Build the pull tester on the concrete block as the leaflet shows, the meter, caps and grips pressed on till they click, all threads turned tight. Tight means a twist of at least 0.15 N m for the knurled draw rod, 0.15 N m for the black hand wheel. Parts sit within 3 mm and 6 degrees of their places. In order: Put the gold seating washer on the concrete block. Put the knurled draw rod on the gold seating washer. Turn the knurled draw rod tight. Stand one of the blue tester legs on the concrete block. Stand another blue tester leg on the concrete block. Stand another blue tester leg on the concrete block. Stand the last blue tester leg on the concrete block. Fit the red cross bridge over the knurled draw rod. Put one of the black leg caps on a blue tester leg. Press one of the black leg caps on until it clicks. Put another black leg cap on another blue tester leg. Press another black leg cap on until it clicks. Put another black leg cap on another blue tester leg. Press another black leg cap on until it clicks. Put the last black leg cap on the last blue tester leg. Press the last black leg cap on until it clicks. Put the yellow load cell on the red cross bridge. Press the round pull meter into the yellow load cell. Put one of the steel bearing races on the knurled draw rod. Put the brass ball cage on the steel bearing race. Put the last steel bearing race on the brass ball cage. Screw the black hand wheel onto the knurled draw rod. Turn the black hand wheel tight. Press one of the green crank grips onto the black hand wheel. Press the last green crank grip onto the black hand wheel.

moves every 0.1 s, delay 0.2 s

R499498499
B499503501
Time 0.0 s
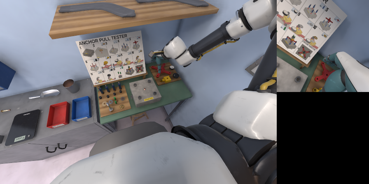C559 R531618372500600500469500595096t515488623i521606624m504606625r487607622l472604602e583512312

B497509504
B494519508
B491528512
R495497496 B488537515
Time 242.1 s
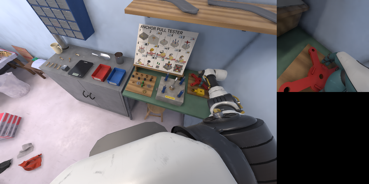C559 R638673383500600500530500595088t515495624i524598625m507598625r490540566l478539560e594602292

R498497498i500496500m500495500
Rt500504500i500496500m500495500
Rt500505500i500496500m500495500
Ri500496500m500495500
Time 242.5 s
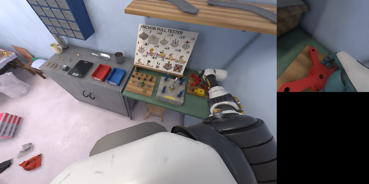C559 R638673383500600500530500595078t515500624i523593626m506593625r490540566l478539560e594602292

Rt499499500i500496500m500495500
Rt500501500i501500500m500499500
Rt500513500i500495500m500495500r500500498l501500499
Rt501526499i499491500m500491499r500500497l501500497
Rt501532497i499486500m500487498
Rm500486498r500500497l501500497
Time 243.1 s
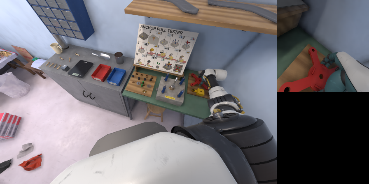C559 R638673383500600500531500595071t515502624i524589625m506588625r490540566l479539560e594602291

Rt502530496i499484499m500484497r500500497l501500497
hold
Rr500500497l500500498
Rl500500498
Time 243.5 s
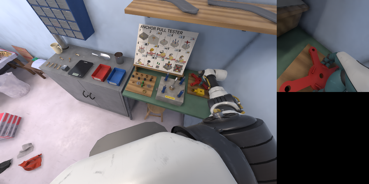C559 R638673383500600500530500595068t515505624i524588625m506588625r490540561l479539555e594602291

hold
Rm499485498r500501497l500501498
R498493498
R498486498
R499476499500501499500
R499467499r499501499l500501499
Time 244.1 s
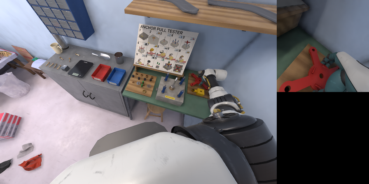C559 R638673383500600500530500595068t515505624i524588625m506588625r490541557l479540552e595602291

R498456498500504499500
R497445496499507499500
R492438495499512497500r500502499l500501500
R487438494498515496500
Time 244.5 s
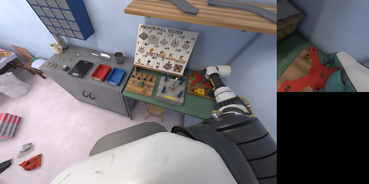C559 R638663383501600500533500595068t515505624i524588625m506587625r490542556l478541551e601598285

R479443493498517496500
R471447491497517496500
R461453488497514496500
R452459485497510496500
